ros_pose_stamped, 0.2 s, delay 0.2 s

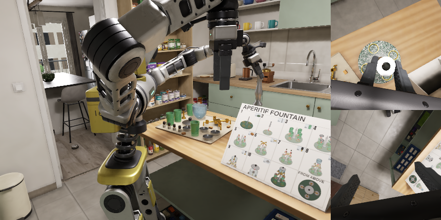R 330 -289 462, 0 0 -100, 0 100 0, 110. L 628 374 367, 46 4 -88, 8 -100 0, 31. Base. Camera 251 -840 555, -10 95 -29, 99 9 -5
right_pose: {position: {x: 0.3304, y: -0.2892, z: 0.4624}, orientation: {x: 0.000, y: -1.000, z: 0.000, w: 0.000}}
right_gripper: {position: 0.1100}
left_pose: {position: {x: 0.6282, y: 0.3743, z: 0.3673}, orientation: {x: -0.970, y: -0.039, z: -0.240, w: 0.010}}
left_gripper: {position: 0.0312}
base: {forward: 0.0000, left: 0.0000, turn_left: 0.000}

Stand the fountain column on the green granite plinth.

right_pose: {position: {x: 0.3302, y: -0.2893, z: 0.4624}, orientation: {x: 0.000, y: -1.000, z: 0.000, w: 0.000}}
left_pose: {position: {x: 0.6278, y: 0.3735, z: 0.3386}, orientation: {x: -0.970, y: -0.039, z: -0.240, w: 0.010}}
left_gripper: {position: 0.0283}
base: {forward: 0.0001, left: 0.0000, turn_left: 0.000}
